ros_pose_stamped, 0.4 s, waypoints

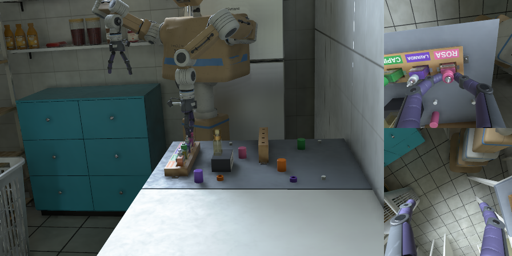R 308 -269 307, 0 0 -100, 0 100 0, 126, tips 0 -74 146, 0 74 147. L 400 222 84, 0 0 -100, -91 -42 0, 19, tips 0 18 146, 0 -17 146. Base. Camera 1704 1317 581, -74 -61 -27, -62 78 -7
right_pose: {position: {x: 0.3082, y: -0.2693, z: 0.3071}, orientation: {x: -0.001, y: -1.000, z: -0.002, w: 0.001}}
right_gripper: {position: 0.1261}
right_thumb: {thumb_x: 0.0000, thumb_y: -0.0744, thumb_z: 0.1461}
right_index: {index_x: 0.0000, index_y: 0.0737, index_z: 0.1467}
left_pose: {position: {x: 0.4000, y: 0.2224, z: 0.0838}, orientation: {x: -0.844, y: 0.537, z: 0.001, w: 0.002}}
left_gripper: {position: 0.0191}
left_thumb: {thumb_x: 0.0000, thumb_y: 0.0183, thumb_z: 0.1460}
left_index: {index_x: 0.0000, index_y: -0.0174, index_z: 0.1462}
base: {forward: 0.0000, left: 0.0000, turn_left: 0.000}

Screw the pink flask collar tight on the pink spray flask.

right_pose: {position: {x: 0.3082, y: -0.2695, z: 0.3070}, orientation: {x: -0.001, y: -1.000, z: -0.002, w: 0.002}}
right_index: {index_x: 0.0000, index_y: 0.0736, index_z: 0.1468}
left_pose: {position: {x: 0.4009, y: 0.2226, z: 0.0837}, orientation: {x: -0.901, y: 0.433, z: -0.002, w: 0.000}}
left_gripper: {position: 0.0278}
left_thumb: {thumb_x: 0.0000, thumb_y: 0.0229, thumb_z: 0.1463}
left_index: {index_x: 0.0000, index_y: -0.0220, index_z: 0.1467}
